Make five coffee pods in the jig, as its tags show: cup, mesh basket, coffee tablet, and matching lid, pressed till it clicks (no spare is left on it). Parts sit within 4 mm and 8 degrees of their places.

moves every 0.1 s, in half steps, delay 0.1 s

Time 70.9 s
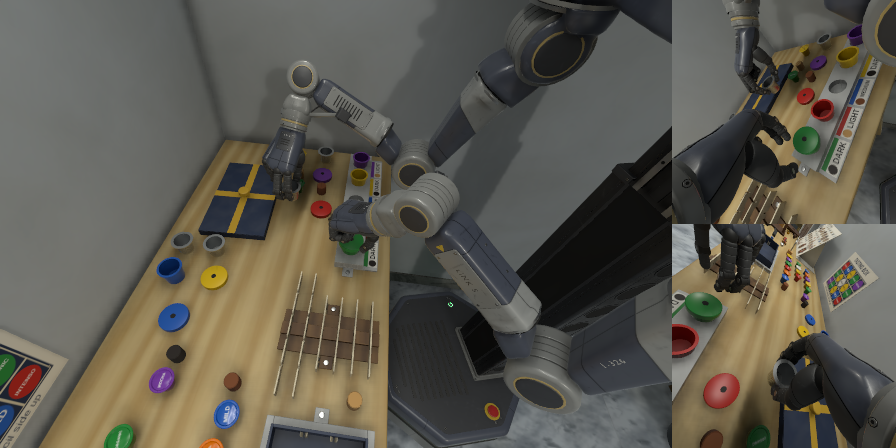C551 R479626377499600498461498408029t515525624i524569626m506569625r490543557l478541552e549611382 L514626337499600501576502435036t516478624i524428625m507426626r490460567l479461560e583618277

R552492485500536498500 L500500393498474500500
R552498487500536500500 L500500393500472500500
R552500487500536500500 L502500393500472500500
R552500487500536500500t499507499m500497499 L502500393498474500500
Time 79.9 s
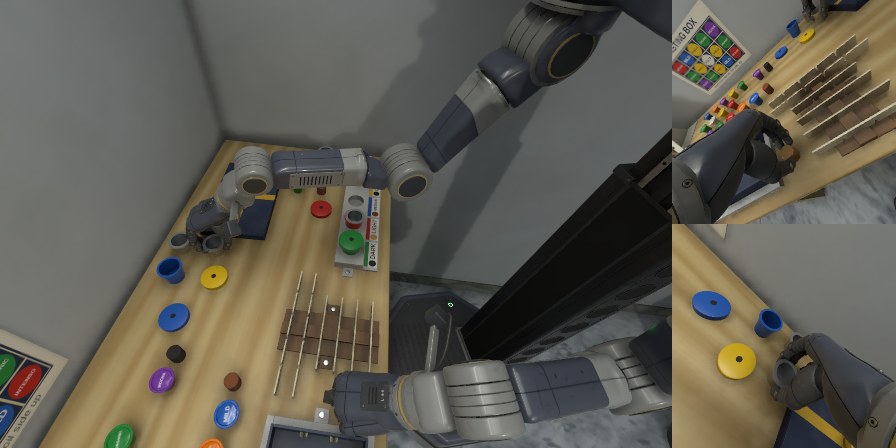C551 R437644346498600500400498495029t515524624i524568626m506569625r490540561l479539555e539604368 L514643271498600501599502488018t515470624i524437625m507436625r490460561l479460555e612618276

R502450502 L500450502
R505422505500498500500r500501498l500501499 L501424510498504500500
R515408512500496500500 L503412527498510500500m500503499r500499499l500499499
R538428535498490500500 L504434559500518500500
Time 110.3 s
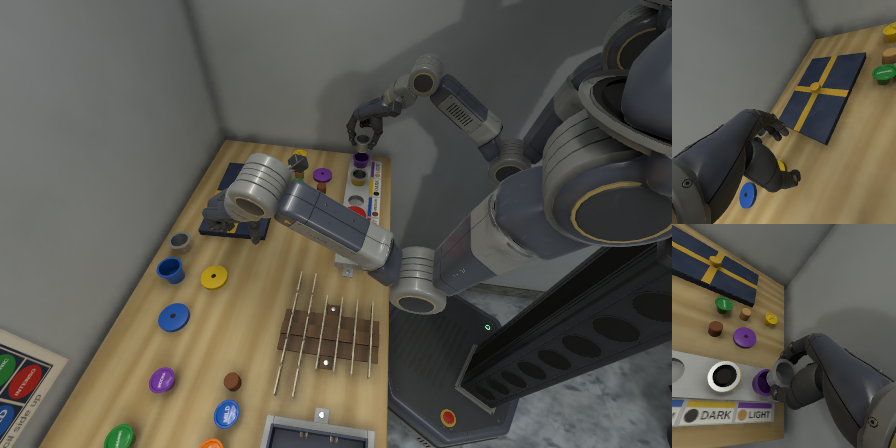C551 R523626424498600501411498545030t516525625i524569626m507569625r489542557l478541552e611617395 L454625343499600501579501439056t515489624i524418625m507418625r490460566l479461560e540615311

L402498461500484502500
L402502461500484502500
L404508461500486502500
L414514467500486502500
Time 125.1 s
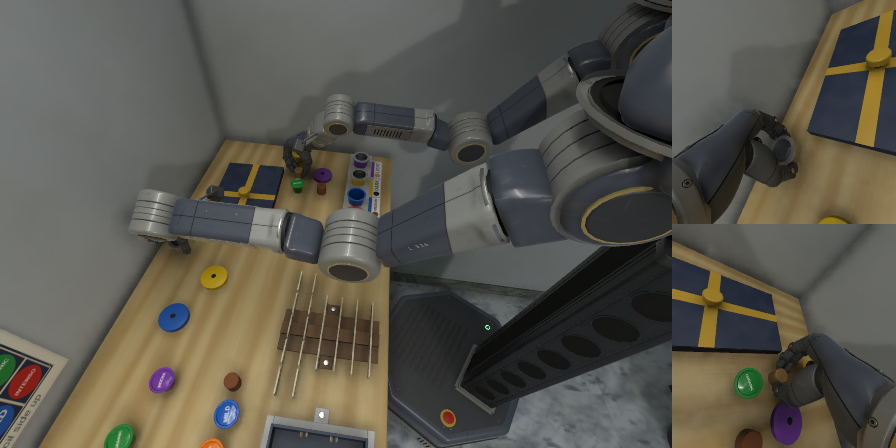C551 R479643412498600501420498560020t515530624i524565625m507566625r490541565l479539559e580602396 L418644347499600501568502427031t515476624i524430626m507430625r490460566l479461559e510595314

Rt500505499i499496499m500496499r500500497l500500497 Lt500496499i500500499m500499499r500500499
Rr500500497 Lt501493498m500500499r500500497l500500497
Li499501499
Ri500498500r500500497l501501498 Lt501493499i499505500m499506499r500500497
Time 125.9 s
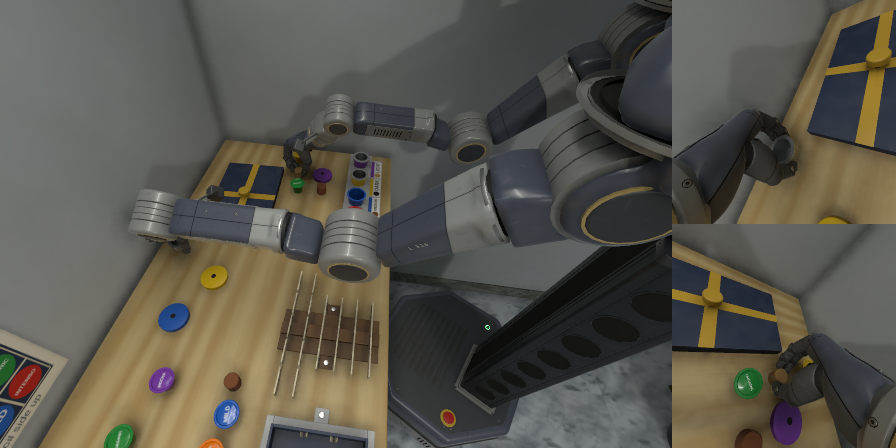C551 R479643412498600501420498560019t515531624i524564625m507565625r490540559l479541554e580602396 L418644347499600501568502427029t515475624i523431625m506431625r490460561l479460555e510595314

R504450501 L502462500
R512424504500498500500t500507498i499497499r500502499 L502436500r499499498l500499498
R525412507500496500500 L504422501
R557434513500494500500e524514519 L504424501
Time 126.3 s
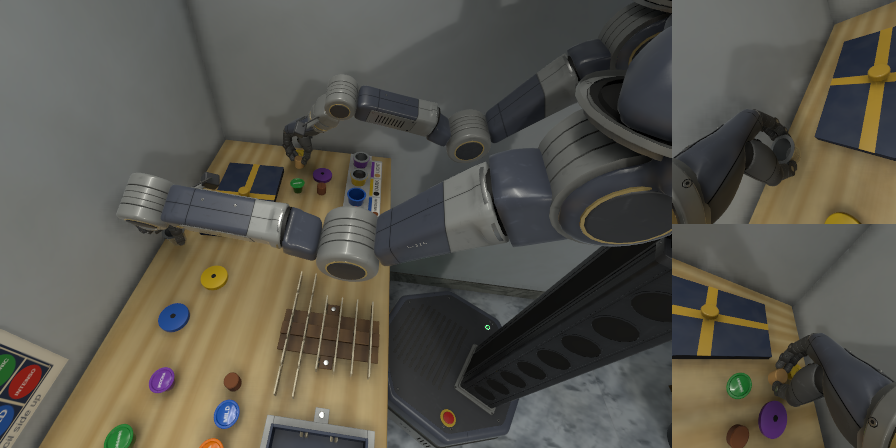C551 R480630412498600501420498559019t515531624i524564625m507565625r490542557l479541552e579601396 L417634347499600501568502427029t515475624i524431626m506431626r490459558l479459553e510594314

R586466521500490498500 L504436501t500493499i499505499r500498499
R601488527500488498500 L504462502
R605498528498488500500 L504488502
R606504526498488500500 L502498500
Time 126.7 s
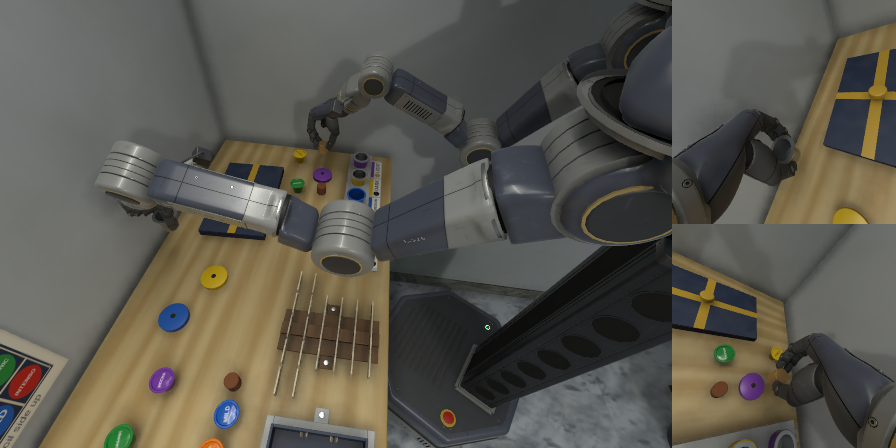C551 R498623417498600501415498553019t515531624i523564625m507565625r490543557l479541552e589607399 L418623348499600501568502427029t515475624i524431626m506431626r490458557l479459552e508592314

R604506525500490498500
R594510524500490498500
R578512520500492500500
R545508512
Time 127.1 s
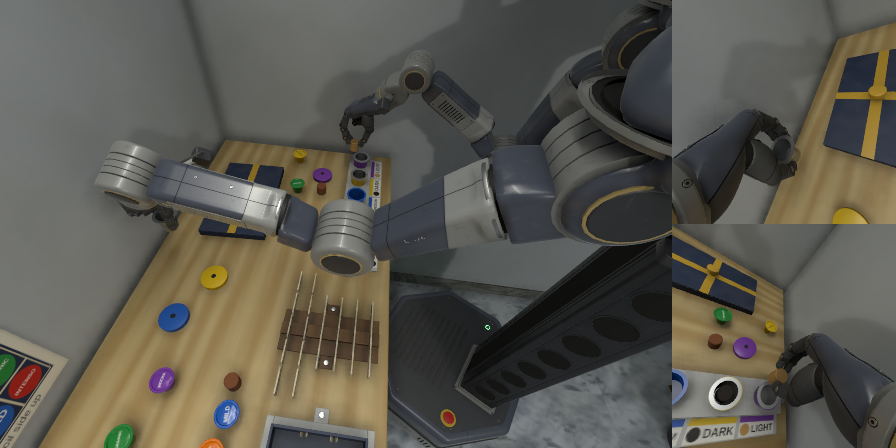C551 R519624423498600501411498546019t515531624i523564625m507565625r490543557l479541552e606615397 L418623348499600501568502427029t515475624i523431626m506431626r490458557l479459552e507592314

R516504504500498498500
hold
hold
hold
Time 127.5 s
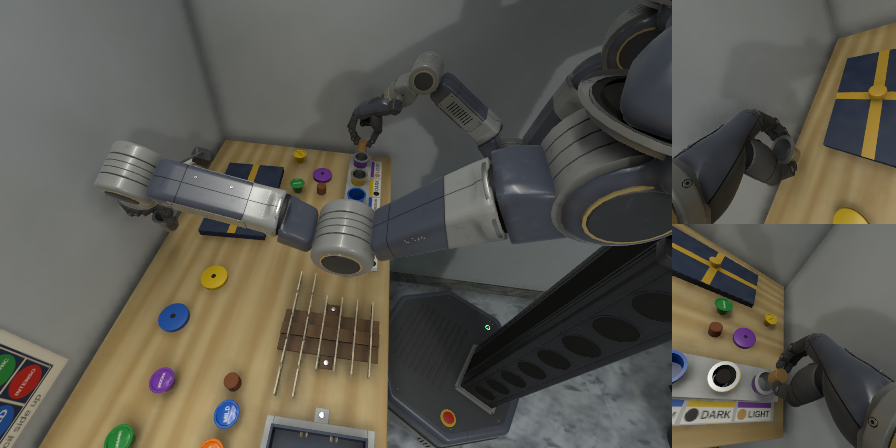C551 R523625424499600501411498545019t515531624i523564625m507565625r490543557l479541552e610617395 L418623348499600501568502427029t515475624i523431626m506431626r490458557l479459552e507591314

R502498498
R502500498
R504512499
R504526497
R504530497
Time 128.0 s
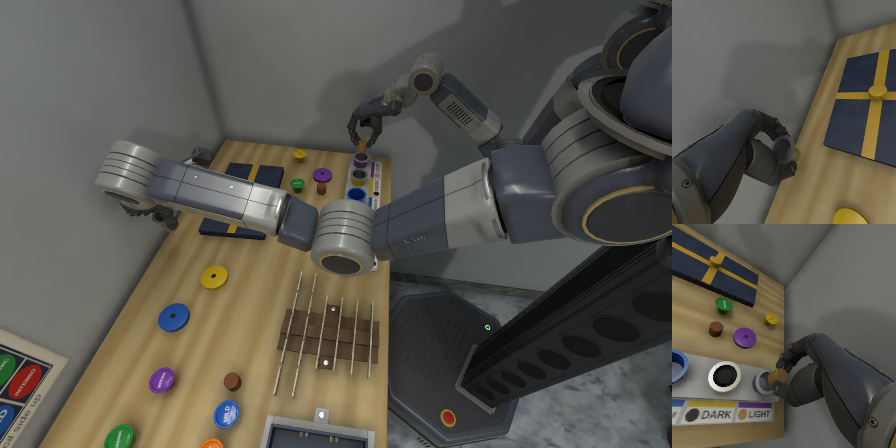C551 R523626423499600501411498545019t515531624i523564625m507565625r490543557l479541552e611617395 L418623348499600501568502427029t515475624i523431626m506431626r490458557l479459552e508592314

R504528499
R504524501
R502518500t500505499i500498500
R502510500t500502500i500499500m500499500
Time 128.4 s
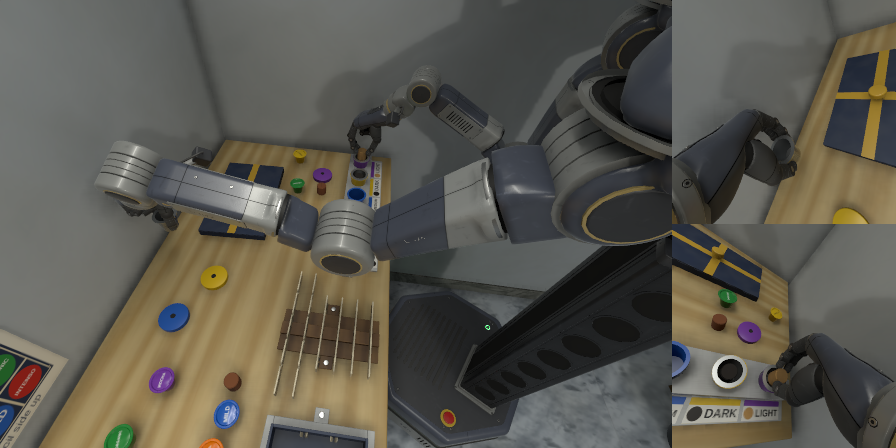C551 R523633423499600501411498545019t515531624i523564625m507565625r490543557l479541552e614618393 L418623348499600501568502427029t515475624i523431626m506431626r490458557l479459552e508592314

Rt500499500i500501500m500501500
Rt500498500i500502500m500502500
Rt500497500i500503500m500503500
hold
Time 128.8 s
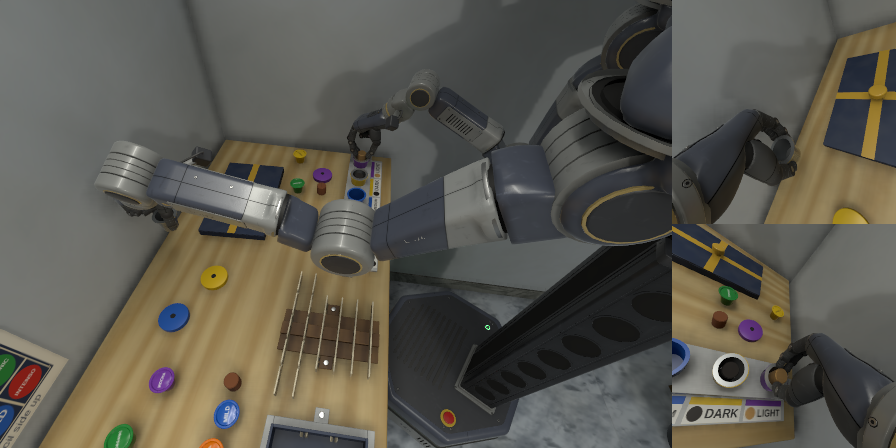C551 R523634423499600501411498545022t515529624i524565625m507567625r490543557l479541552e615618392 L418623348499600501568502427029t515475624i523431626m506431626r490458557l479459552e507592314

Rt500498500m500501500r500499502l500499502
Rt500498500i500501500r500498503
Rr500498504l500498505
Rr500497504
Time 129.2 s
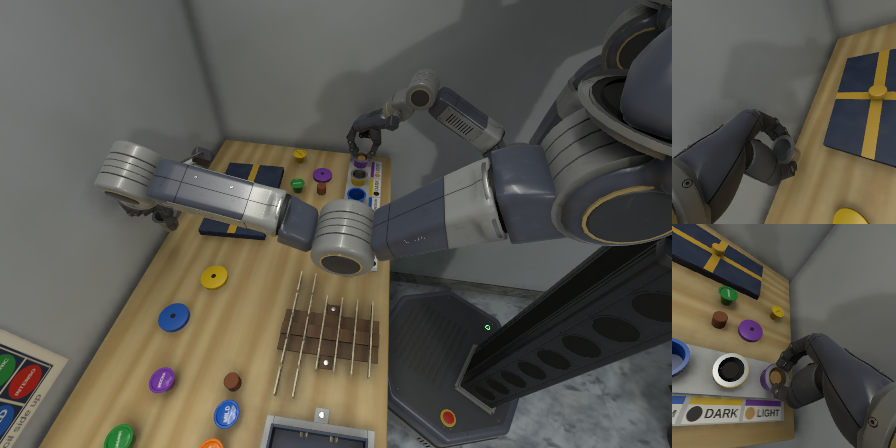C551 R523634423499600501411498545027t515526624i524568626m507569626r490541559l478540554e615618392 L418623348499600501568502427029t515475624i523431626m506431626r490458557l479459552e507592314

Rr500498503l500500503
Rr500500502l500500502
Rr500500502
R502496498t500497500i500503500m500502500l500500502 L508498501
R504478499r500500502l501500501 L525498507
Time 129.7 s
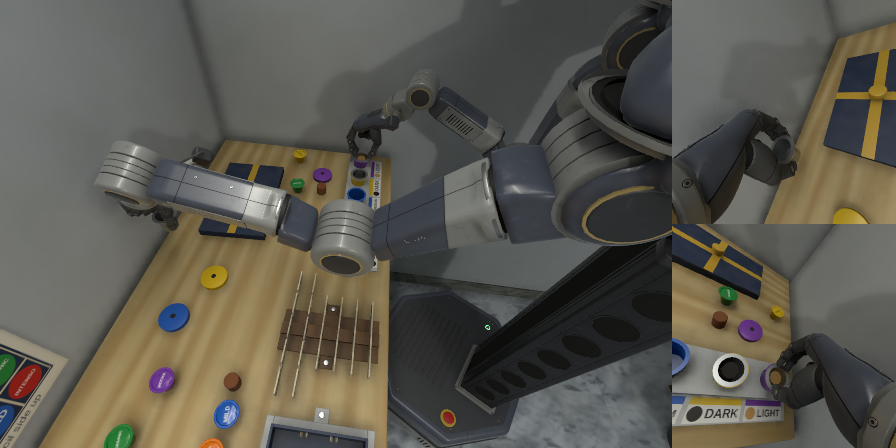C551 R523634423499600501411498545027t515526624i524568626m507569626r490539564l478539558e615618392 L418623348499600501568502427029t515475624i523431626m506431626r490458557l479459552e507592314

R510458497500498500500t500497500m500502500l501500501 L546498516
R537450491500494500500 L573498528
R567454484500492500500r500501501 L592498534
R587472479498490500500 L600498537
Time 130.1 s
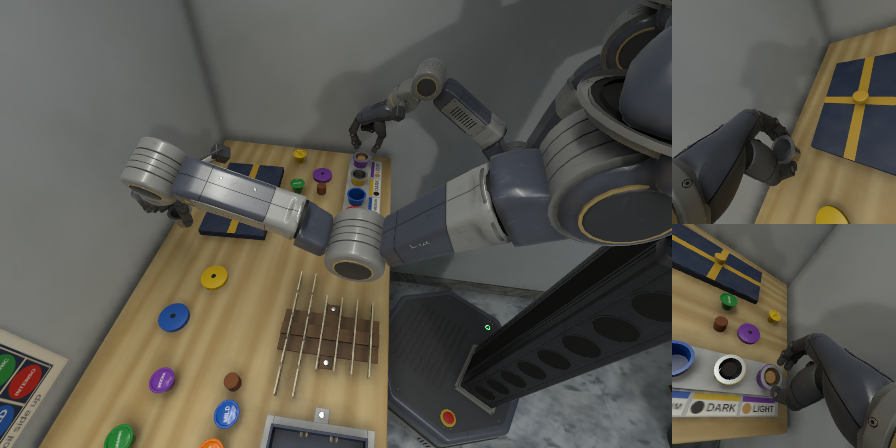C551 R526627422499600501410498543033t514523624i524571626m507571626r490539565l479539559e614618393 L427623351499600501568502427029t515475624i523431626m506431626r490458557l479459552e514598316

R596492474498488500500 L600498537
R598500474500486500500 L600500537
R598500474500486500500 L600500537
R588500477500488500500 L598500537
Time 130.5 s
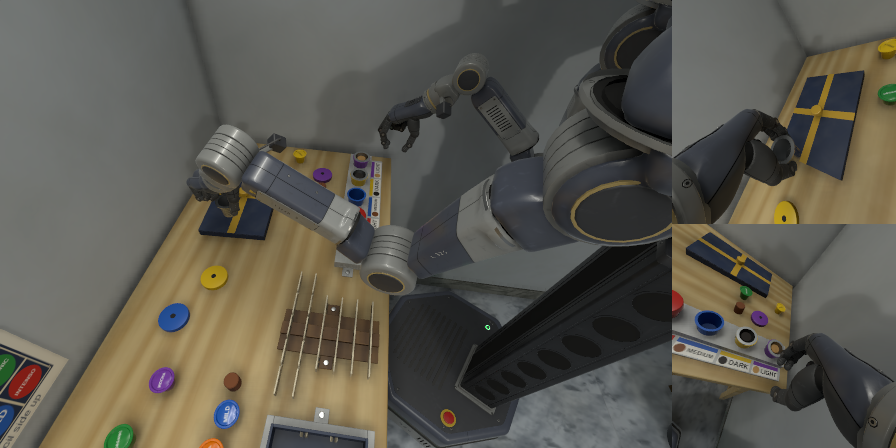C551 R549623416498600501406498534033t515523624i524571626m507571626r491540566l479539560e632619380 L452623361498600501568502427029t515475624i523431626m506431626r490458557l479459552e533611316

R571500481500492498500 L598500535
R540500489500496498500 L598500535
R513500496 L598500537
L598500539
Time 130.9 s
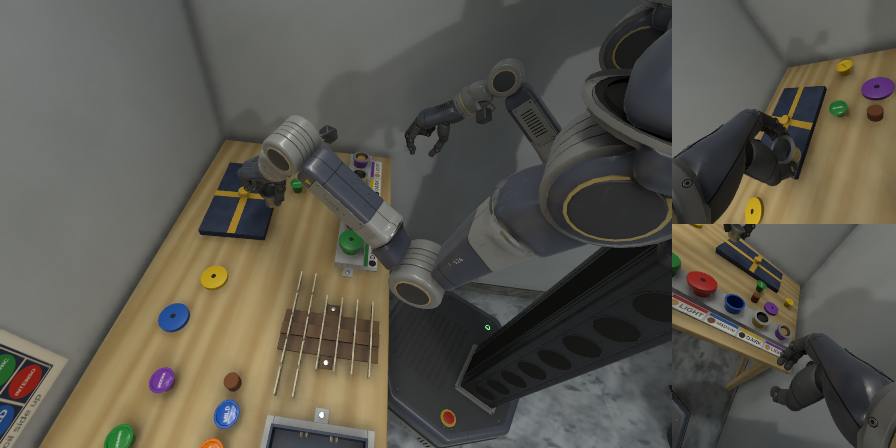C551 R562623413498600501404498529033t515523624i524571626m507571626r491540566l479539560e640618373 L474623369498600501568502427029t515475624i523431626m506431626r490458557l479459552e545616313

L598500537
L598500535
L600500535
L600502535
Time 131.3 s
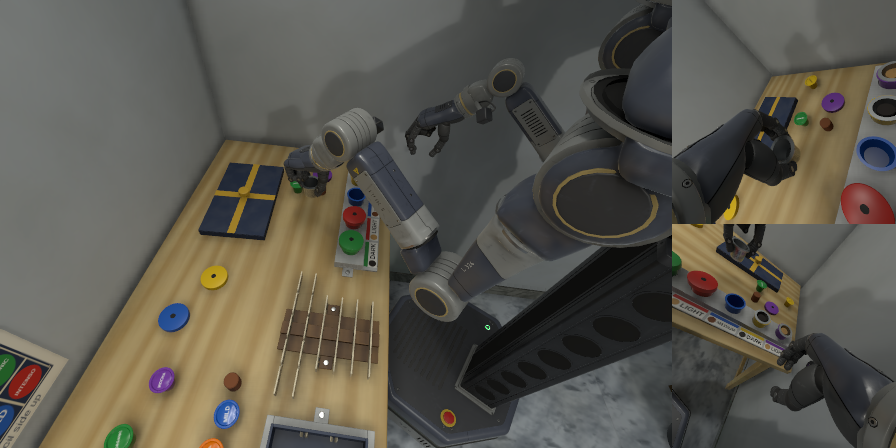C551 R562623413498600501404498529033t515523624i524571626m507571626r491540566l479539560e639618373 L493623376498600501568502427029t515475624i523431626m506431626r490458557l479459552e552618310

L596506535
L585512531
L569514525
L540510515
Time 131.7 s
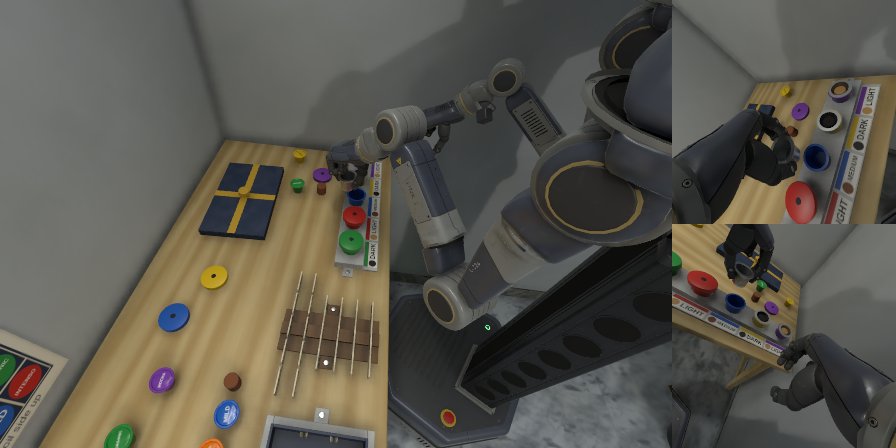C551 R562623413498600501404498529033t515523624i524571626m507571626r491540566l479539560e639618373 L513625384499600501568502427029t515475624i523431626m506431626r490458557l479459552e558619306

hold
hold
hold
hold
